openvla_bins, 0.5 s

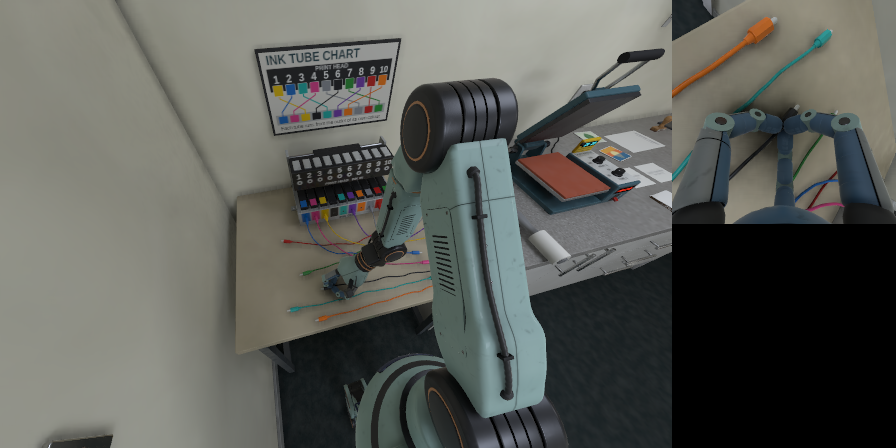R -17 197 728, -60 58 54, -55 -80 25, 5, tips 0 -11 132, 8 4 131, -9 7 131. Base. Head -14 52. Camera 1556, 0 -62 -78

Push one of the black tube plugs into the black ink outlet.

128 111 107 128 128 128 0 128 131 126 124 126 126 132 126 126 128 128 128 128 128
